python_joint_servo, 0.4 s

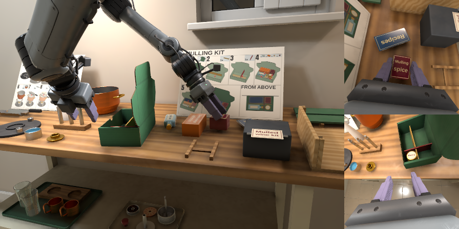R joints 28 38 -123 116 27 -38 -147, 102 4 131, 19 60 -78, 89 -44 -12, 50. L joints 43 18 -91 61 -12 -16 -116, 543 19 65, 45 -42 -79, -68 -73 0, 49. Torso joints 782. Base. Camera 137 -738 336, 28 91 -30, 95 -31 -6
right.servo_j([0.487, 0.655, -2.151, 2.024, 0.474, -0.666, -2.561])
right.gripper.move(0.050)
left.servo_j([0.759, 0.322, -1.587, 1.058, -0.217, -0.287, -2.028])
left.gripper.move(0.049)
torso.move(0.782)
base.move(0.000, 0.000, 0.000)

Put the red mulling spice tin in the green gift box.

right.servo_j([0.487, 0.654, -2.151, 2.023, 0.474, -0.666, -2.561])
left.servo_j([0.806, 0.481, -1.549, 1.334, -0.300, -0.394, -1.964])
left.gripper.move(0.045)
